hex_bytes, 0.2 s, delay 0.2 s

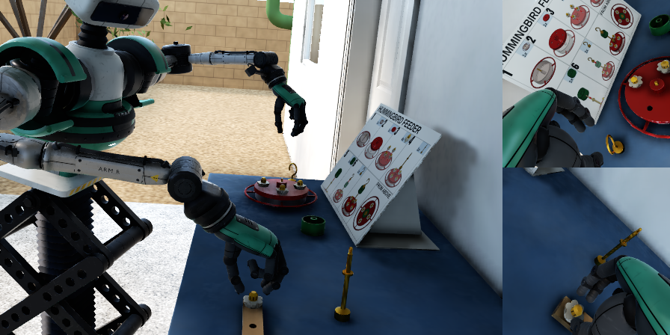R 32 413 749, 7 100 3, 98 -7 16, 28, tips 15 25 124, 24 67 125, 6 67 125, -10 40 66, -21 39 59. L 128 299 1473, 1 100 0, -81 1 58, 34, tips 15 -22 125, 23 -71 126, 6 -72 126, -10 -40 66, -21 -39 60. Base. Camera 463, 2 27 96, 100 -7 0

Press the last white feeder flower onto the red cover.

80180080D800800800D9280181E8008007D88008007D8800800800800800800800800800800800800800A5D800800800800800800800800800800800800800800800800800800
